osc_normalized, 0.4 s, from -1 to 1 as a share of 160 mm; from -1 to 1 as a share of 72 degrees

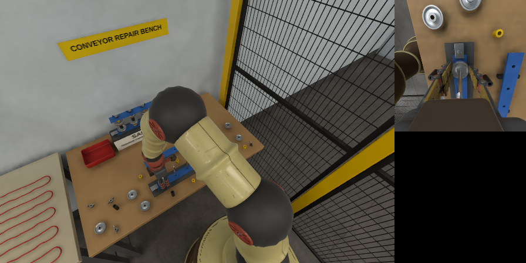R 464 226 43, -1 0 -100, 97 26 -1, 47. Base. Camera 49 173 937, 59 -19 -78, -30 -95 0

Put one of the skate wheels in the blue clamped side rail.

[0.000, 0.000, 0.000, 0.001, 0.000, 0.007, 0.09, 0.000, 0.000, 0.000]
